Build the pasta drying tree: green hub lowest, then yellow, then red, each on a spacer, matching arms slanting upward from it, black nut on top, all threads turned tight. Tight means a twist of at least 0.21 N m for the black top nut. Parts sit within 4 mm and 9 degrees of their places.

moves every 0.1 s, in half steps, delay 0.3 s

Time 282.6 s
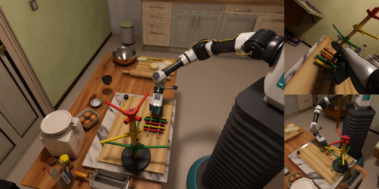C543 R520727439493594466481466408010t518529607i518566608m507543574r490540566l479539560e585638486

hold
hold
R502512496t500502499i500498499r500500499
R500528494500498500500t500505498i500495498m500500498r500501498l500500498
R502530493t500502499i500498499m499500500r500500499l500500499
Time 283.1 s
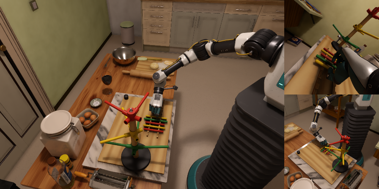C543 R520727439493594466481466408010t518529607i518566608m507543574r490540566l479539560e585639486

R502522496t500504498i501495498m500500498r500501498l500500498
R502510499t500499500i500499500m500500501r500500501l500500501
R500502497t500502500i500497500m500500499r500500499l500500499
Rt500497502i500503502m500500502r500500502l500500501
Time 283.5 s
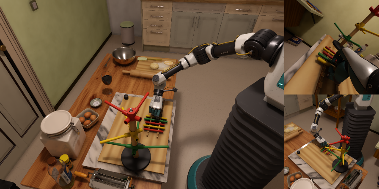C543 R520731438493594466482465408005t518532605i518562607m506543573r490540565l479539559e586644482

Ri500502501l500500501
Rt500498501i500503501
hold
Rt500504500i500496500
